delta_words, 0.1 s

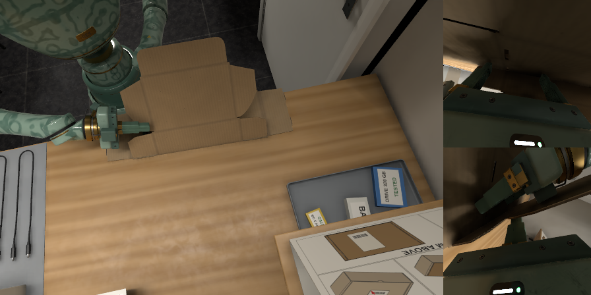R -260 697 311, 93 33 15, 19 -79 59, 0. L -226 760 327, 10 61 -79, 99 0 13, 101. Base. Camera 1578, -6 94 33, 100 6 0

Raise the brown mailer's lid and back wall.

R right 5 up 7 near 17 tipaway 3 L right 1 down 8 away 1 tipaway 1 B500500500
